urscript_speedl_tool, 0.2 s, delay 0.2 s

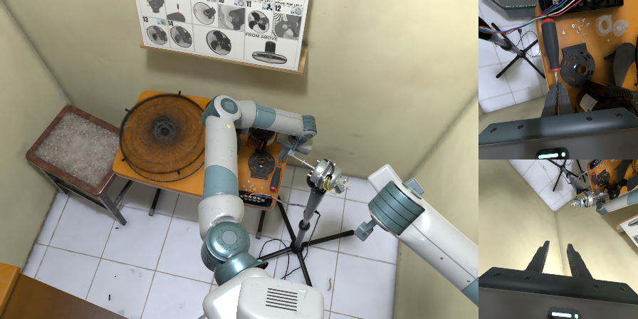R 332 907 362, 35 82 45, -55 -21 81, 46. L 125 1567 769, -26 97 3, -93 -26 27, 4. Base. Camera 2259, -3 90 44, 100 3 0

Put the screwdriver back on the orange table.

speedl(in_tool([0.000, 0.000, 0.000, 0.00, 0.00, 0.00]), a=5) # right
rq_move(164) # right
speedl(in_tool([0.000, -0.001, 0.008, 0.00, 0.00, 0.00]), a=5) # left
rq_move(255) # left
set_base([0.000, 0.000, 0.00])
